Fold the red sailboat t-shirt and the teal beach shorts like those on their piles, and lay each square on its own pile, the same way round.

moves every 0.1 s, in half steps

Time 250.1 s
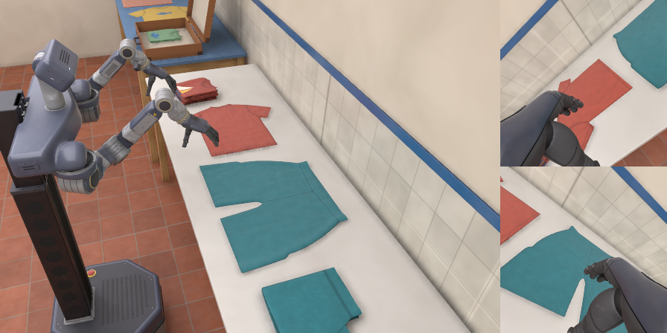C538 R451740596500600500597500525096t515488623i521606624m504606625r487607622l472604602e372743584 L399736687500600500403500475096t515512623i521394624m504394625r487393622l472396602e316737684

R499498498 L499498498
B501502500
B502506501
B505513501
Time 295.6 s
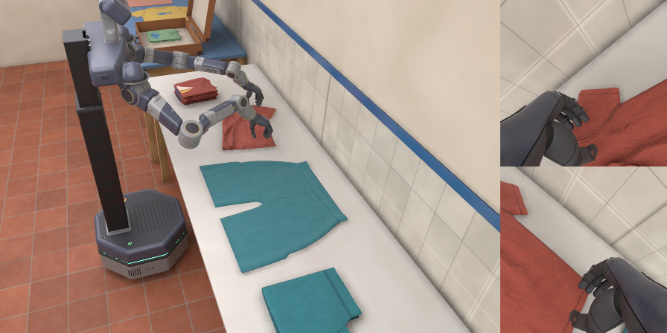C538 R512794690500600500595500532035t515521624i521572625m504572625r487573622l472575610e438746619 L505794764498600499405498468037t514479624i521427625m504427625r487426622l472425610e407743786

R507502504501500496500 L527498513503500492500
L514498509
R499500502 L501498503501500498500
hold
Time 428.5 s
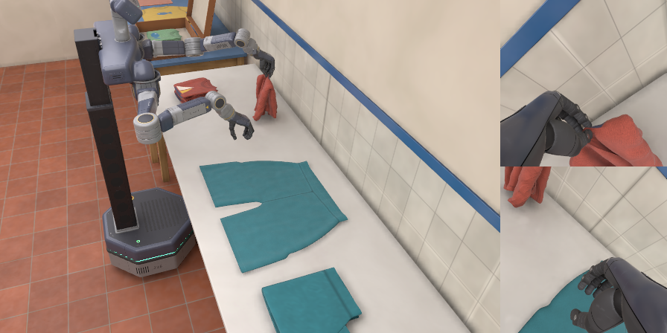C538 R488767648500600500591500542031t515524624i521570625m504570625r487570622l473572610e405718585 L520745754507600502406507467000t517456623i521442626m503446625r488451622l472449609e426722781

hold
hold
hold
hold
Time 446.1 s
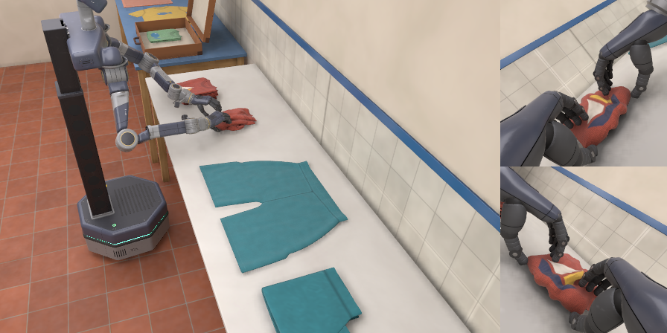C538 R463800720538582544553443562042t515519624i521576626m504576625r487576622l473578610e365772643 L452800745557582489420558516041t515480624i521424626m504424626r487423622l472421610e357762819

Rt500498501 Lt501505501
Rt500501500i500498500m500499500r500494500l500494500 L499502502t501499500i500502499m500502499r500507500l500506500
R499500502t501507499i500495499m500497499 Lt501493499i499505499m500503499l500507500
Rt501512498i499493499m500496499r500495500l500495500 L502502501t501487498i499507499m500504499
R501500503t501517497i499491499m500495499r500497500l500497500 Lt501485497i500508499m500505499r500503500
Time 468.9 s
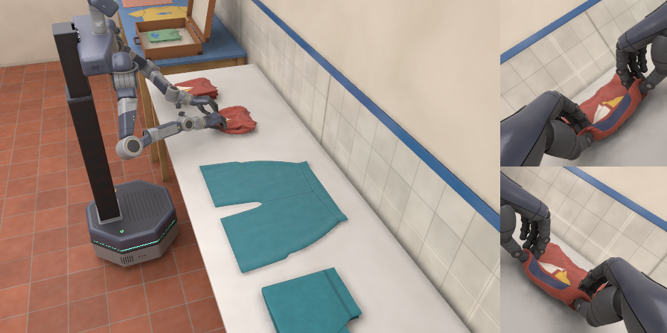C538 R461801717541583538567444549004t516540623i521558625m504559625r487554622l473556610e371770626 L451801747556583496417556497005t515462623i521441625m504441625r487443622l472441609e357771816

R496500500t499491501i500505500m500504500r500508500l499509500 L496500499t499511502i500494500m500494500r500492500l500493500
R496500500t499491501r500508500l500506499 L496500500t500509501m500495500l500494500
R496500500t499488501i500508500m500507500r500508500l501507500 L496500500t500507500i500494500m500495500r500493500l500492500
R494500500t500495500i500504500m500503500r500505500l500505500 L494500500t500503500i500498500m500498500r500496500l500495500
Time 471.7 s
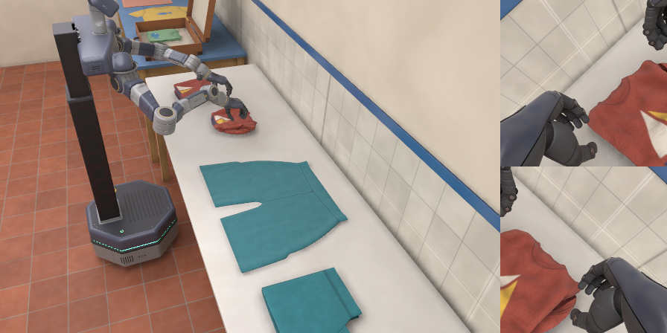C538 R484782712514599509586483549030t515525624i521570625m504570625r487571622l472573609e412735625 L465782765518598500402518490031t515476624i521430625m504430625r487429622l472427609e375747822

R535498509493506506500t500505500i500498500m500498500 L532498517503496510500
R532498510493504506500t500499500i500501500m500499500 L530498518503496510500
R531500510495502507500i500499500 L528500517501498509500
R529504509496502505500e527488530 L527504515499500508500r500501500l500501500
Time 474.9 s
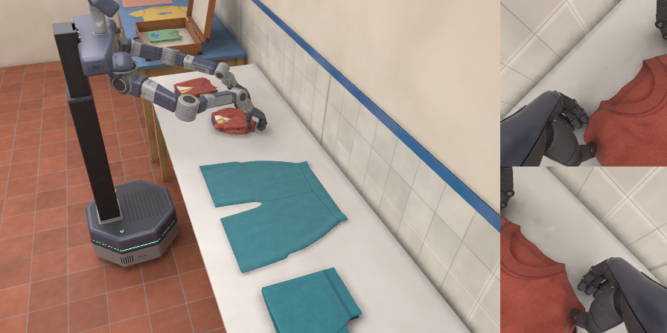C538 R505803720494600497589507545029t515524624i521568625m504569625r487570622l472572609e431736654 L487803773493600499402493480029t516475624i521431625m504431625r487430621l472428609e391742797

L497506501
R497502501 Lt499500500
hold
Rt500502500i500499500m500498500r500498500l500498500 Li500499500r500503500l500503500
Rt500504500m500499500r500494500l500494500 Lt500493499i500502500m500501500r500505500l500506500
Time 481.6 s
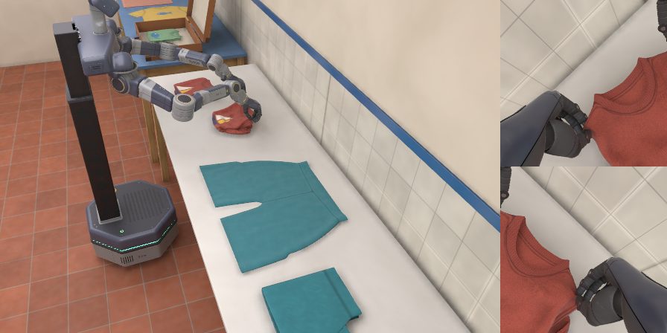C538 R500788719501600500589499545000t516544621i521558624m504557624r487555622l472557609e428731645 L482788771501600500402501480000t516455622i521442625m504445624r488448621l473446609e388739807

R482472497501500498500 L482472495501502498500
R481468495501500496500 L482470495501502498500
R481466495501498496500 L481468493501500498500e497486514
R481466495 L479466492501500496500
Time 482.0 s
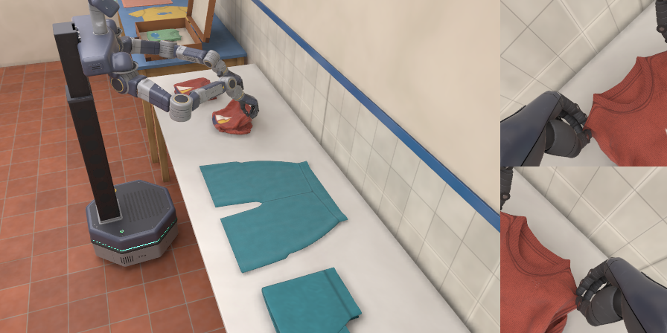C538 R497782718503600501589497546000t516544621i521558624m504557624r487555622l472557609e427728641 L479782769503600501402503480000t516455622i521442625m504445624r488448621l473446609e387738810

R478464496501498498500e493482484 L479464494501502496500
R478460496501500496500e493478484 L479462494500502496500
R478460496501500496500e491484484 L478460496
R481460495501498496500e492484486 L479458494501500498500
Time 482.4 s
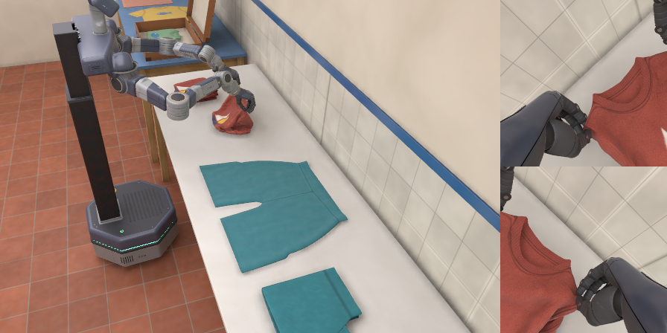C538 R493773717506600502589494546000t516544621i521558624m504557624r487555622l472557609e425724637 L475774768506600501402506481000t516455622i521442625m504445624r488448621l473446609e386735813

R480460497e492482486 L481458495501500496500
R479458494503500497500e494482489 L481458495500500496500
R478456496 L481458495500500496500
R480456497501500496500 L481458495501500496500
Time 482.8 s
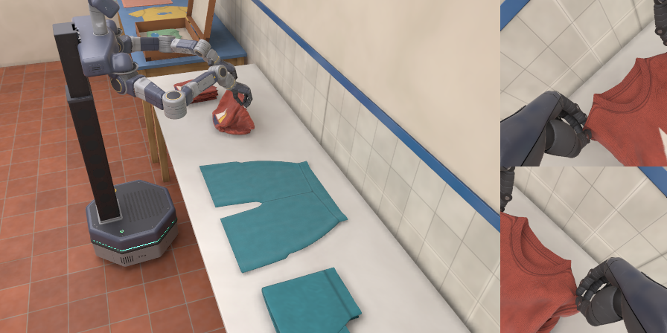C538 R489764715508600504588491546000t516544621i521558624m504557624r487555622l472557609e422720633 L471764767509600502402509481000t516455622i521442625m504445624r488448621l473446609e385733816

R482456497502500494500 L481458495501500496500
R482458495 L482458495500500496500
R482460495501500496500 L482458495500500496500e500478504
R482460497 L482460495501500496500
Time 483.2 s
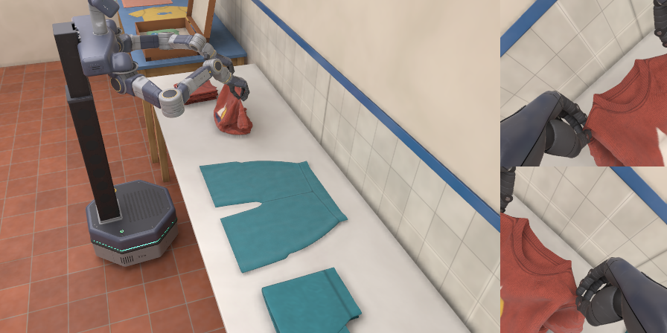C538 R486755714511599506588488546000t516544621i521558624m504557624r487555622l472557609e420717630 L468755765512599502403512481000t516455622i521442625m504445624r488448621l473446609e385729817

R484460496501500496500 L484462496501502496500
R484462496503500497500 L484464496501502496500
R486464497503500497500e492482493 L486464497501500496500
R488466498501500496500 L486466497500500496500
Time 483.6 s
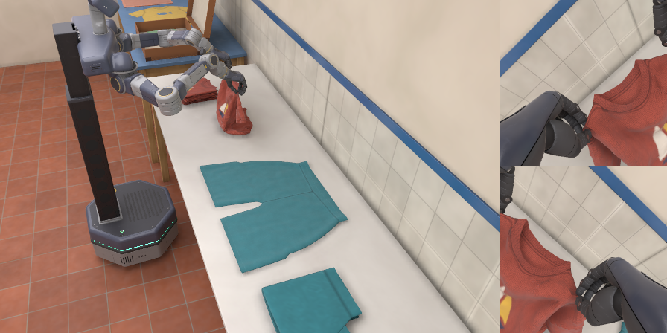C538 R483748713514599507588485546000t516544621i521558624m504557624r487555622l472557609e418713628 L466748764515599503403515482000t516455622i521442625m504445624r488448621l473446609e385725818

R488468498 L488468498
R487472499501500498500 L490472498501500498500
R492476499501500496500 L490476498501500498500
R494486500 L494486500
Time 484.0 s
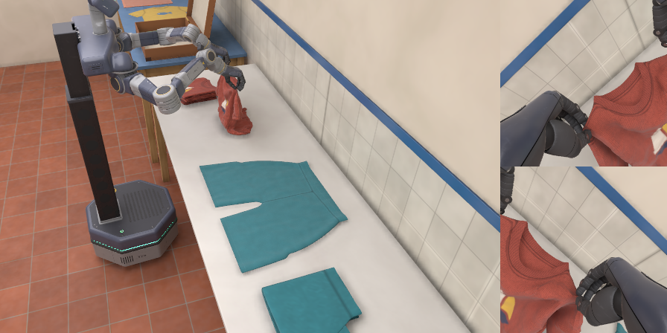C538 R482743713515598508587483546000t516544621i521558624m504557624r487555622l472557609e417711627 L464743764517599503403517482000t516455622i521442625m504445624r488448621l473446609e386723818

hold
hold
hold
hold
L496498500
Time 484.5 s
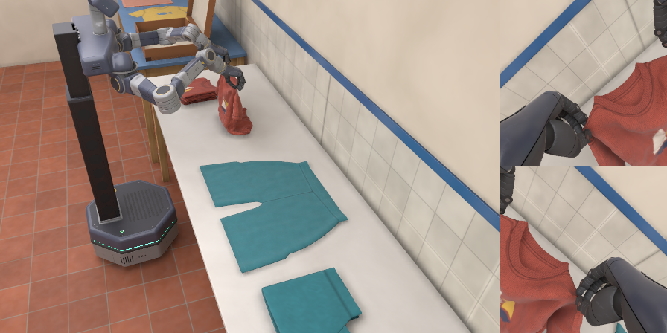C538 R482742713516598508587482545000t516544621i521558624m504557624r487555622l472557609e417711627 L464742764517599503403517482000t516455622i521442625m504445624r488448621l473446609e386723818

hold
hold
hold
hold
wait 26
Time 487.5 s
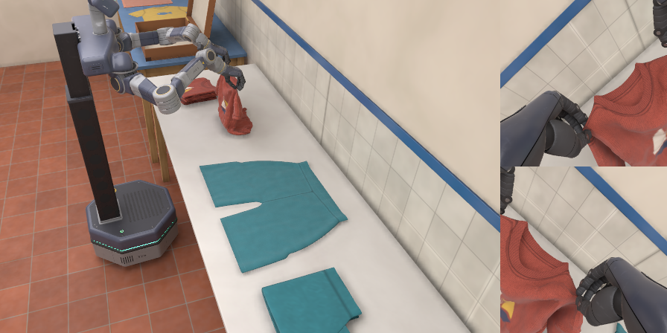C538 R482742713516598508587482545000t516544621i521558624m504557624r487555622l472557609e417711627 L464742764517599503403517482000t516455622i521442625m504445624r488448621l473446609e386723818

R500488500501500498500 L499488502501500496500e499492502
R504478501501500496500 L504478501e499484502
R506472502501500496500 L506472502501500496500
R506472502500500496500 L506472500502500494500
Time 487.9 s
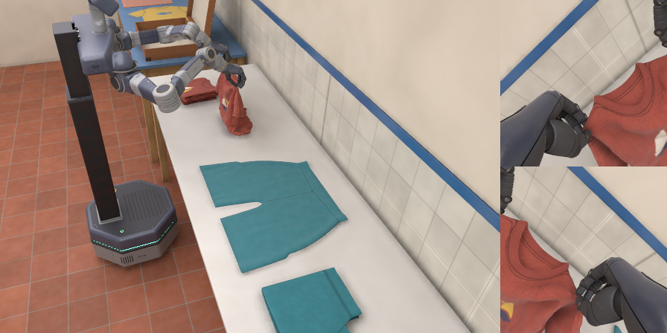C538 R483738713517598509587480545000t516544621i521558624m504557624r487555622l472557609e417709627 L465738764519598504403519482000t516455622i521442625m504445624r488448621l473446609e386720818

R506470500500500494500 L506472500502500494500
R508468501502500494500 L508468501502500494500
R510466502502500494500 L510466502502500494500
R512466502501500492500 L511466500500500494500
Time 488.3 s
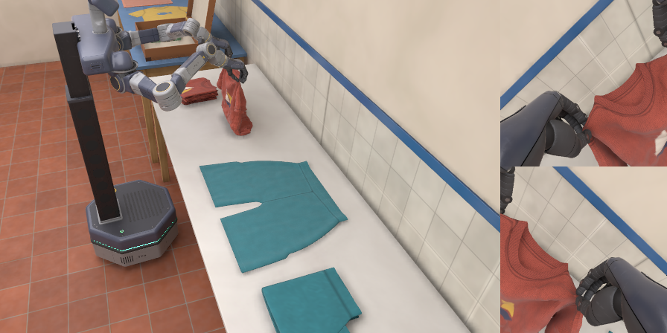C538 R485732713521597510586477545000t516544621i521558624m504557624r487555622l472557609e417707628 L468732764523597506404523483000t516455622i521442625m504445624r488448621l473446609e387717816

R513464501501500492500 L513464501501500492500
R515464501503500493500 L515464501503500493500
R516464502503500493500 L515464501503500493500
R517464500501500492500e514512514 L517464500503500493500e505476487
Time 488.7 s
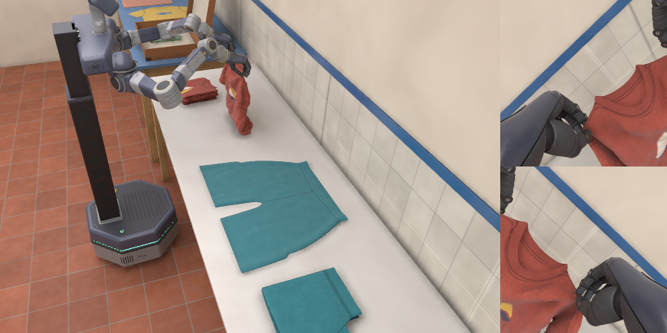C538 R490724713527596511585471545000t516544621i521558624m504557624r487555622l472557609e418706629 L472724764528596508406529483000t516455622i521442625m504445624r488448621l473446609e388713814

R517464500501500492500 L519466501503500493500
R519466501503500493500 L519466501503500493500
R521466502503500493500 L521468502503500493500
R522468500503500493500 L521468502504500491500
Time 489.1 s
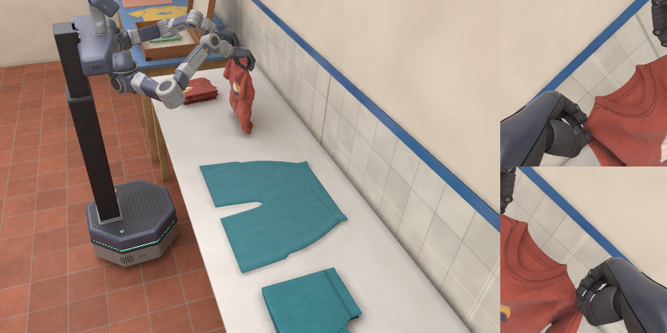C538 R495717713532594513583466544000t516544621i521558624m504557624r487555622l472557609e420707631 L477717764533594510407534484000t516455622i521442625m504445624r488448621l473446609e389709811

R522470500503500493500 L522470500504500491500
R523470500504500491500 L523470500502500490500
R525470501502500490500e513506516 L526472499502500490500
R526472499502500490500e518518520 L526472499503500493500
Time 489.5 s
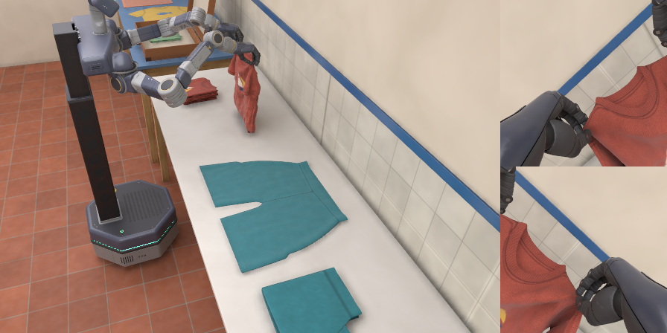C538 R501711713538591515581460544000t516544621i521558624m504557624r487555622l472557609e422707634 L483711764539591512410540485000t516455622i521442625m504445624r488448621l473446609e391707808

R526474499503500493500 L525474501503500493500
R528476500503500493500 L526476499502500490500
R528476500503500493500 L528478500501498492500
R526478499503500493500 L526478499503500493500
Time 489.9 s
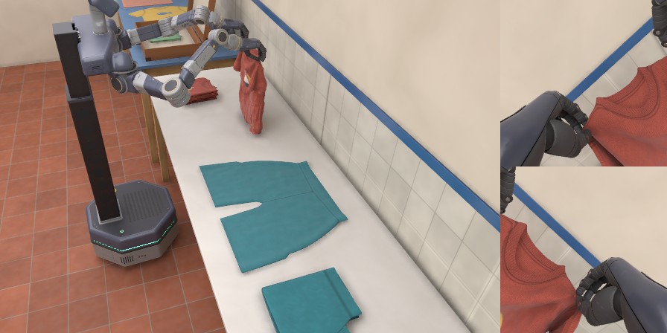C538 R508706713542589517578455543000t516544621i521558624m504557624r487555622l472557609e424708637 L490706763544589513412545485000t516455622i521442625m504445624r488448621l473446609e392704803

R524480499503502493500 L526480499503500493500
R523482500501500492500 L524482499503500493500
R523482500501500492500 L523482500503500493500
R522484500502500494500 L522484500500500494500
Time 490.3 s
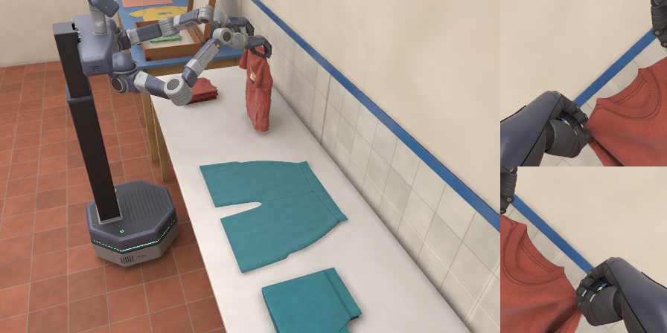C538 R514702712547586518576450542000t516544621i521558624m504557624r487555622l472557609e426708639 L497702763548586515414550486000t516455622i521442625m504445624r488448621l473446609e394703798

R520486499502500494500 L519488501500500494500
R517488500502500494500 L515490499502500494500
R508492501 L508492501
hold
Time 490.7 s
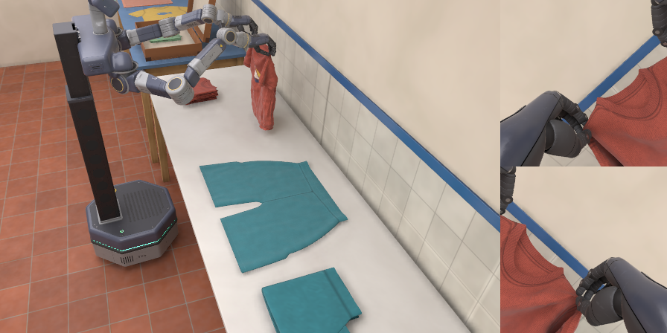C538 R519700712550585519574447541000t516544621i521558624m504557624r487555622l472557609e427709641 L501700763551585516416553487000t516455622i521442625m504445624r488448621l473446609e394702795

hold
hold
hold
hold
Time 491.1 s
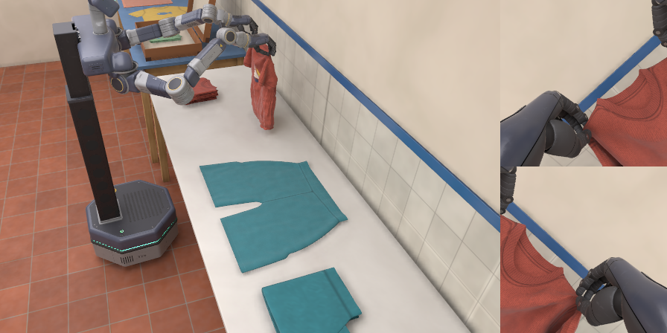C538 R518700712550585519574447541000t516544621i521558624m504557624r487555622l472557609e427709641 L501700763551585516416553487000t516455622i521442625m504445624r488448621l473446609e394702795

hold
hold
hold
hold
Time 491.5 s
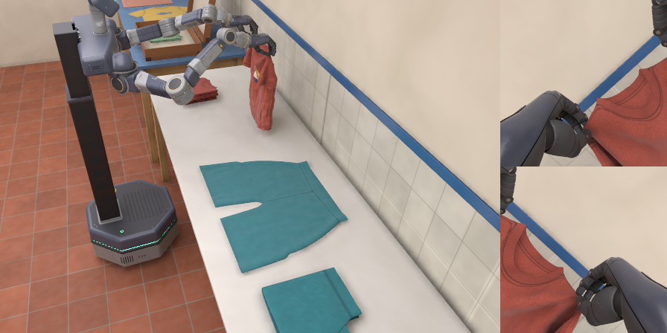C538 R519700712550585519574447541000t516544621i521558624m504557624r487555622l472557609e427709641 L501700763551585516416553487000t516455622i521442625m504445624r488448621l473446609e394702795

hold
hold
hold
hold
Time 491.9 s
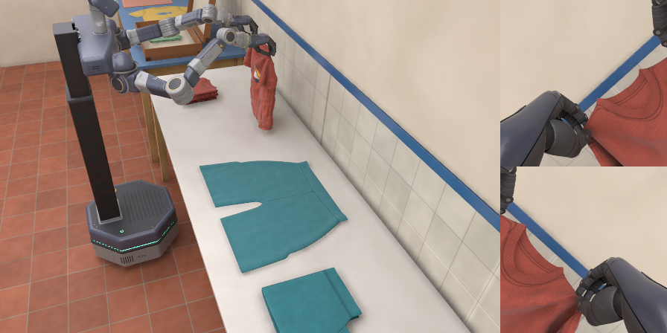C538 R519700712550585519574447541000t516544621i521558624m504557624r487555622l472557609e427709641 L501700763551585516416553487000t516455622i521442625m504445624r488448621l473446609e394702795

hold
hold
hold
hold
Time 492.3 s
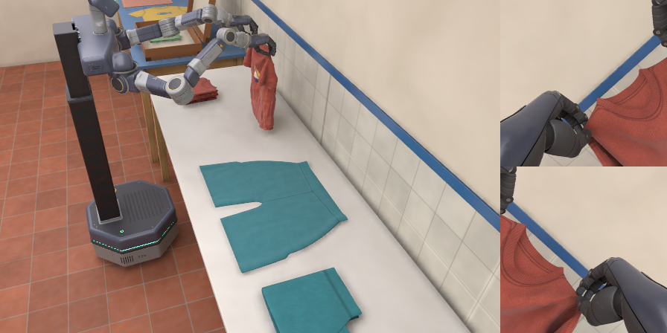C538 R519700712550585519574447541000t516544621i521558624m504557624r487555622l472557609e427709641 L501700763551585516416553487000t516455622i521442625m504445624r488448621l473446609e394702795

hold
hold
hold
hold
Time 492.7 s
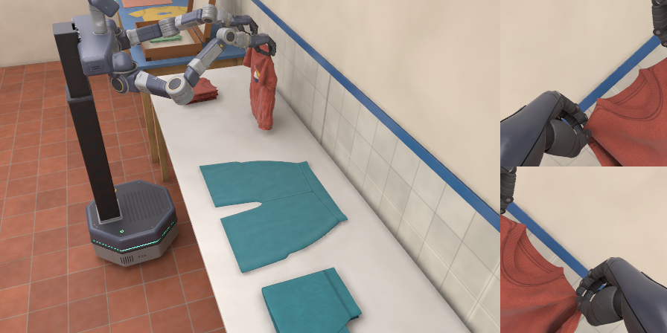C538 R519700712550585519574447541000t516544621i521558624m504557624r487555622l472557609e427709641 L501700763551585516416553487000t516455622i521442625m504445624r488448621l473446609e394702795

hold
hold
hold
hold
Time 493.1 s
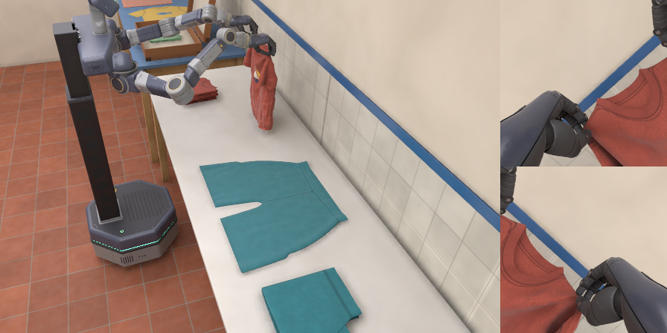C538 R519700712550585519574447541000t516544621i521558624m504557624r487555622l472557609e427709641 L501700763551585516416553487000t516455622i521442625m504445624r488448621l473446609e394702795

hold
hold
hold
hold
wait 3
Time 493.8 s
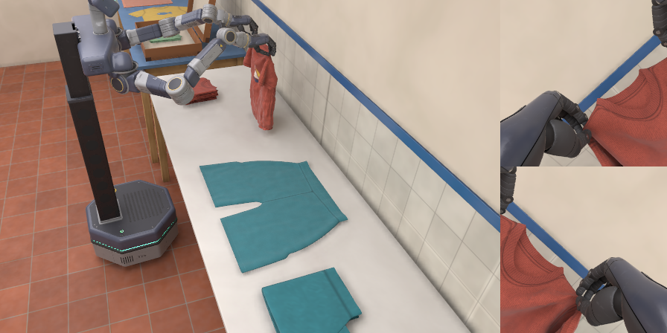C538 R519700712550585519574447541000t516544621i521558624m504557624r487555622l472557609e427709641 L501700763551585516416553487000t516455622i521442625m504445624r488448621l473446609e394702795

R484506498497498503500 L484506498499502504500e497498507
R472514494496498505500 L472514494500504506500e496500516
R467516491496496505500 L467516491500504506500
R465518491495496507500 L465520491499504508500
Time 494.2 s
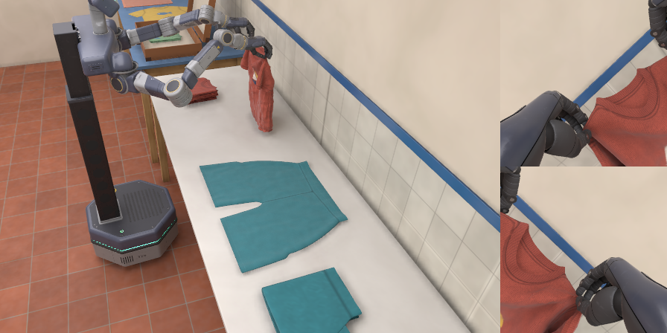C538 R514703711547586518575450544000t516544621i521558624m504557624r487555622l472557609e426710638 L497702761548586515414550488000t516455622i521442625m504445624r488448621l473446609e393702798

R466522489495496509500e486506480 L463524490498504510500
R463526490496494509500e486506480 L463526490498504510500
R459530489496494509500 L461528489498504510500
R459530489495496509500 L459532489498504510500
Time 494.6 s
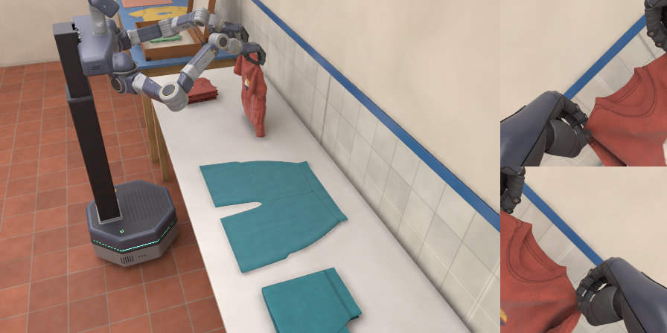C538 R505710708540590516576458549000t516544621i521558624m504557624r487555622l472557609e422712633 L488710759541590512410542491000t516455622i521442625m504445624r488448621l473446609e393705802

R458532486495496509500 L458534488498504510500
R458536488496496509500 L458536488496504509500
R458538488496496509500 L458538488496504509500e495516518
R458540488495496509500 L456540487498504510500e493512519
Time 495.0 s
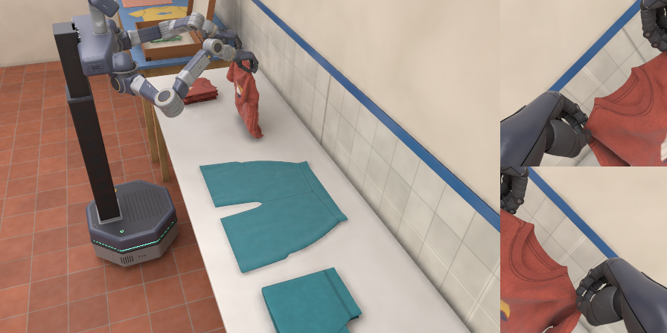C538 R496718705533593514577464552000t516544621i521558624m504557624r487555622l472557609e418715628 L479718755535593509407536493000t516455622i521442625m504445624r488448621l473446609e391709807

R456542485495496509500e479514477 L456542487498504510500
R456542487496496509500 L456542487498504510500
R456542487496496511500 L456542487498504510500
R456542487496496509500 L456544485496504509500
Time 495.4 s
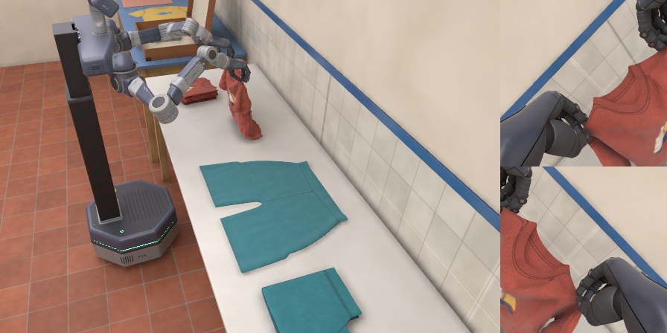C538 R487728701526596512578472555000t516544621i521558624m504557624r487555622l472557609e413720623 L469728752529596507404529495000t516455622i521442625m504445624r488448621l473446609e390713810

R456542487497496507500 L458544488497502507500
R456544487498498506500 L458544488499502508500
R458544486496498505500e471522480 L456544487500502506500
R458542486e470520482 L458542488499502504500
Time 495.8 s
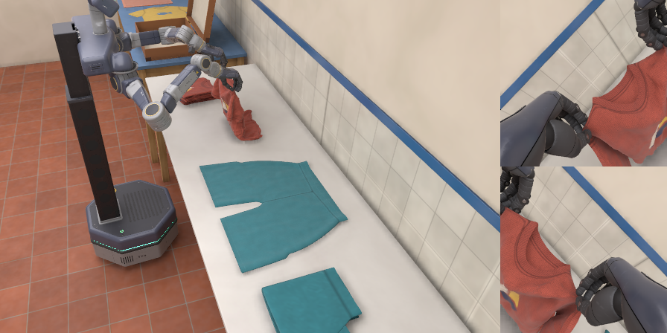C538 R478738698522597511578476558000t516544621i521558624m504557624r487555622l472557609e407726619 L460738749524597505403524496000t516455622i521442625m504445624r488448621l473446609e389719812

R459540489499498504500e469524481 L459542489499502504500
R461540489500498506500 L461542489498502506500
R463540490498498506500 L462540487
R463538490 L463538490499500504500e496514505
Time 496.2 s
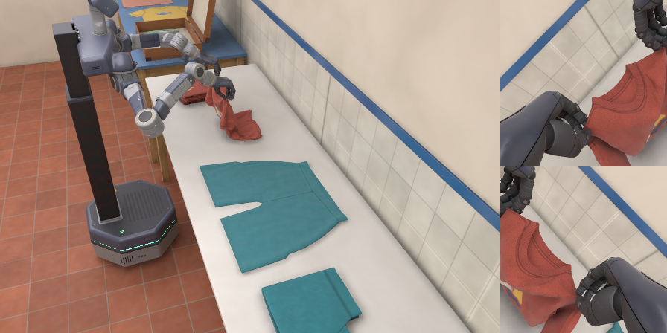C538 R470748696519598510578479559000t516544621i521558624m504557624r487555622l472557609e400731615 L452748746521598504402522497000t516455622i521442625m504445624r488448621l473446609e388725814

R466536489499500504500 L465536491499502504500e494516504
R468534490499500504500 L467534491499502504500e495520502
R469532492499498504500 L469534490499502504500e496520500
R471530491499498504500 L473532492500502504500e497516503
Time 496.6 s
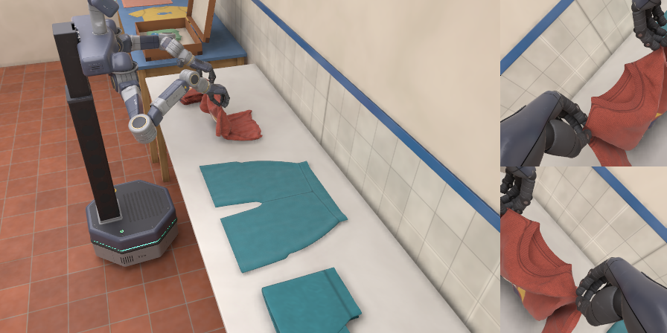C538 R463755693516598509578481559000t516544621i521558624m504557624r487555622l472557609e393737613 L446755744519598503402519498000t516455622i521442625m504445624r488448621l473446609e386729815

R475526493 L475526493
R478524496499500502500 L478522496499500502500
R486512497 L486512497
R494502500 L494504500499500502500
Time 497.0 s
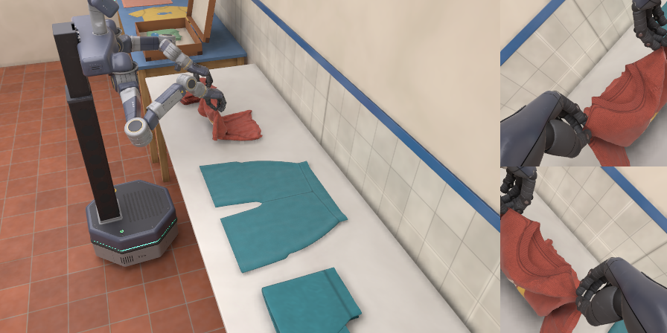C538 R460760692515598509578482559000t516544621i521558624m504557624r487555622l472557609e388740612 L442760743517598503402517498000t516455622i521442625m504445624r488448621l473446609e386731815

hold
hold
hold
hold
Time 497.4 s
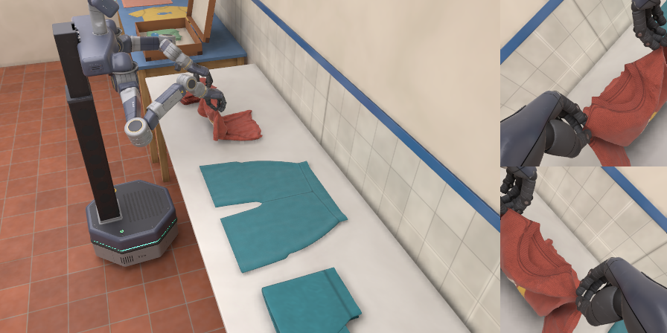C538 R460760692515598509578482559000t516544621i521558624m504557624r487555622l472557609e388740612 L442760743517599503401517498000t516455622i521442625m504445624r488448621l473446609e386732815

R497498501
hold
hold
hold
hold
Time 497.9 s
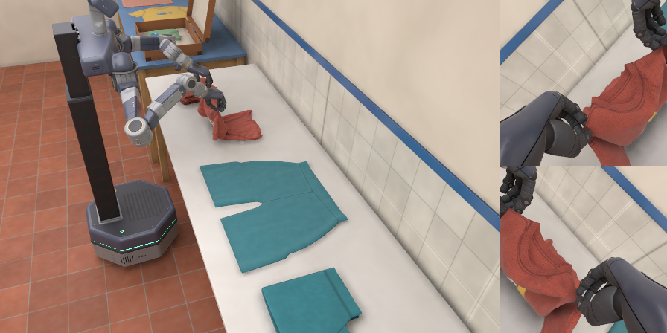C538 R460760692515598509578482559000t516544621i521558624m504557624r487555622l472557609e388740612 L442760743517599503401517498000t516455622i521442625m504445624r488448621l473446609e386732815

hold
hold
hold
hold
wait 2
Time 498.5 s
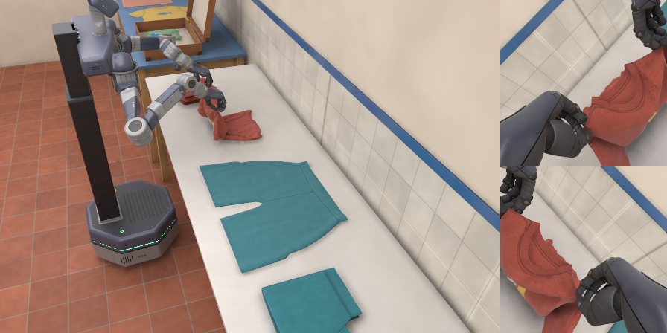C538 R460760692515598509578482559000t516544621i521558624m504557624r487555622l472557609e388740612 L442760743517599503401517498000t516455622i521442625m504445624r488448621l473446609e386732815

R488506498 L488506498
R479512494499502502500 L478512496
R471516491499504502500 L471516493
R469518492499504502500 L469520492497500501500
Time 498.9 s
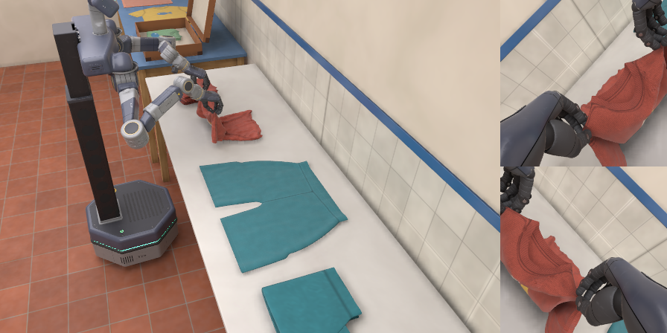C538 R456762691514599509579483558000t516544621i521558624m504557624r487555622l472557609e384742611 L439762742517599502401517498000t516455622i521442625m504445624r488448621l473446609e386733815

R467522491499506502500e467512496 L468524490
R467526491499506502500e462512494 L468524490499502502500
R466526489499506502500 L466526489499502502500
R464528488499506502500 L463530490
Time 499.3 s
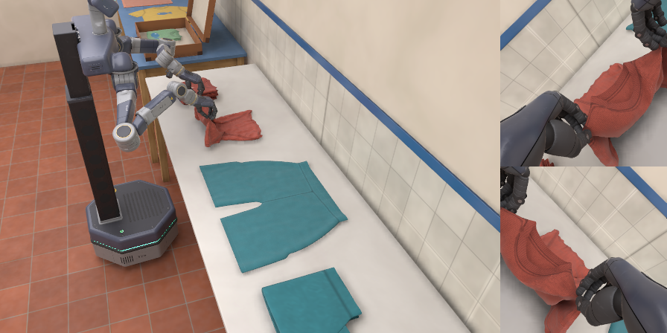C538 R448769688513599507583485554000t516544621i521558624m504557624r487555622l472557609e376746611 L431769739515599501401515499000t516455622i521442625m504445624r488448621l473446609e385737815

R463530490501506503500 L461530489499502502500
R465530491499506502500e453508499 L463532490499502504500e496514499
R469526492499506502500e468428471 L468530490
R471524491499506502500e486352454 L471526491
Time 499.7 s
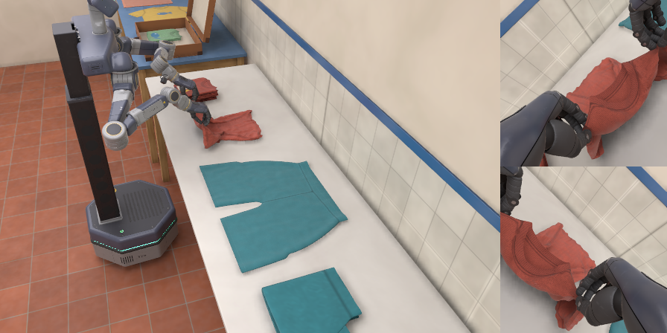C538 R441775686512599507585486550000t516544621i521558624m504557624r487555622l472557609e366742608 L424776736514599500401514500000t516455622i521442625m504445624r488448621l473446609e384741814

R472528489499506502500e498336465 L471524491499502502500
R468532490499506502500e503374486 L469528492
R463534490499508504500e504418500 L465536491499500502500
R462536492499508502500e502448501 L466538489501500503500
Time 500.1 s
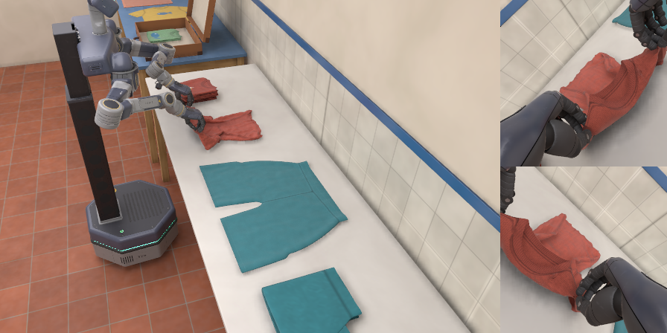C538 R434783683511599505588488546000t516544621i521558624m504557624r487555622l472557609e366715604 L417783734512599500401512501000t516455622i521442625m504445624r488448621l473446609e383745813

R467538491499508502500e504468500 L468538490501502503500
R469536490499508502500e506486502 L469536492499502502500
R471536491499508502500e503496499 L471536493499500502500
R474534494499506502500e504506500 L473536492499500502500
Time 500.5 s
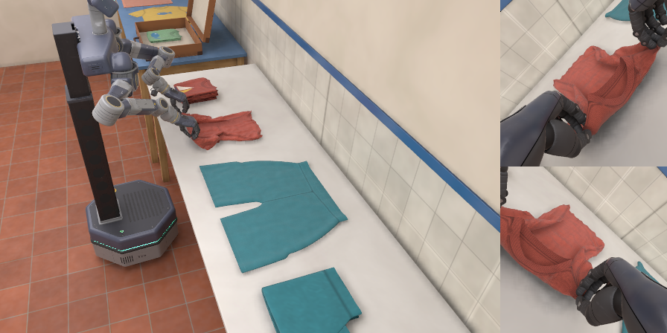C538 R428791681510599504591489541000t516544621i521558624m504557624r487555622l472557609e366711604 L411791732511599500401511501000t516455622i521442625m504445624r488448621l473446609e382749811

R478534496499506502500e509510499 L477536493
R481534495499506502500e509512499 L481534495501500503500
R482530495499504502500e506514500 L482532495
R485528494497504501500e501516496 L482528495499500502500
